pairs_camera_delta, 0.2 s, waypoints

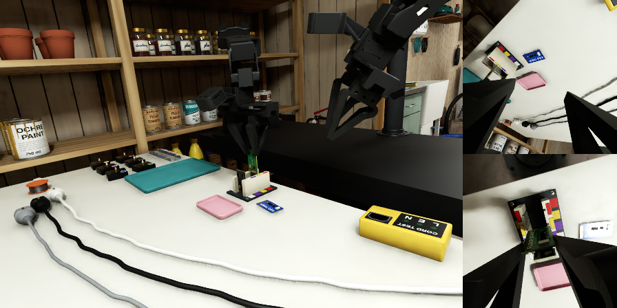R 41 -8 602, 9 96 25, 63 14 -77, 27. L 156 -44 434, -41 78 47, -22 42 -88, 46. Camera 248, -9 -96 -26

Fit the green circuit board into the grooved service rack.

R: position x=+0 y=+3 z=+2 rotation rx=+0.4 ry=+0.0 rz=+0.0 grip=-10 | L: position x=+0 y=+0 z=+0
